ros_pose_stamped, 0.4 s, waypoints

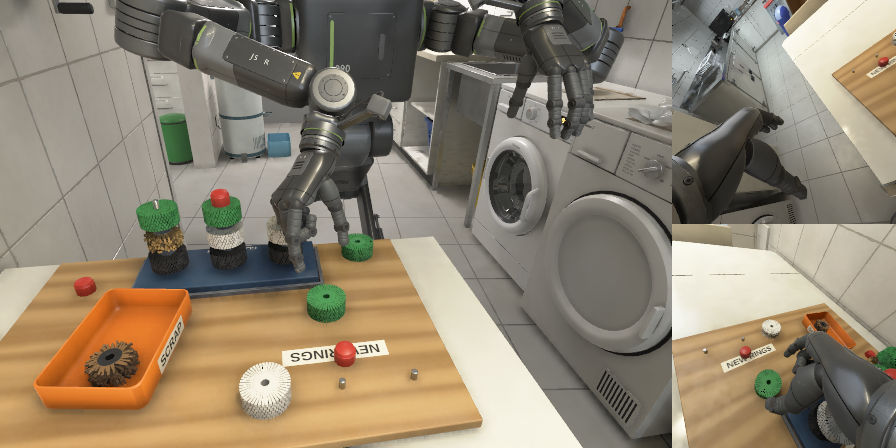R 571 -176 117, 28 20 -94, 57 -82 0, 49, tips 15 3 124, 15 90 126, 7 44 74, -10 39 64, -22 39 59. L 482 184 261, 0 0 -100, -100 0 0, 96, tips 15 12 123, 21 -106 124, 4 -106 125, -13 -107 122, -28 -104 102. Base. Camera 1025 -252 421, -85 18 -49, 20 98 1
right_pose: {position: {x: 0.5706, y: -0.1763, z: 0.1172}, orientation: {x: -0.940, y: -0.295, z: -0.164, w: 0.053}}
right_gripper: {position: 0.0491}
right_thumb: {thumb_x: 0.0149, thumb_y: 0.0028, thumb_z: 0.1244}
right_index: {index_x: 0.0152, index_y: 0.0899, index_z: 0.1258}
right_middle: {middle_x: 0.0066, middle_y: 0.0439, middle_z: 0.0740}
right_ring: {ring_x: -0.0098, ring_y: 0.0394, ring_z: 0.0644}
right_little: {little_x: -0.0217, little_y: 0.0393, little_z: 0.0593}
left_pose: {position: {x: 0.4815, y: 0.1845, z: 0.2606}, orientation: {x: -0.707, y: 0.707, z: -0.001, w: 0.001}}
left_gripper: {position: 0.0960}
left_thumb: {thumb_x: 0.0151, thumb_y: 0.0120, thumb_z: 0.1231}
left_index: {index_x: 0.0211, index_y: -0.1057, index_z: 0.1242}
left_middle: {middle_x: 0.0040, middle_y: -0.1062, middle_z: 0.1253}
left_ring: {ring_x: -0.0125, ring_y: -0.1069, ring_z: 0.1215}
left_little: {little_x: -0.0281, little_y: -0.1044, little_z: 0.1022}
base: {forward: 0.0000, left: 0.0000, turn_left: 0.000}

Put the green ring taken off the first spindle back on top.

right_pose: {position: {x: 0.5830, y: -0.1715, z: 0.0749}, orientation: {x: -0.940, y: -0.295, z: -0.166, w: 0.053}}
right_gripper: {position: 0.0488}
right_thumb: {thumb_x: 0.0148, thumb_y: 0.0029, thumb_z: 0.1244}
right_index: {index_x: 0.0152, index_y: 0.0901, index_z: 0.1258}
right_middle: {middle_x: 0.0067, middle_y: 0.0439, middle_z: 0.0742}
right_ring: {ring_x: -0.0098, ring_y: 0.0404, ring_z: 0.0659}
right_little: {little_x: -0.0214, little_y: 0.0395, little_z: 0.0596}
left_pose: {position: {x: 0.4815, y: 0.1846, z: 0.2588}, orientation: {x: -0.707, y: 0.707, z: 0.001, w: 0.000}}
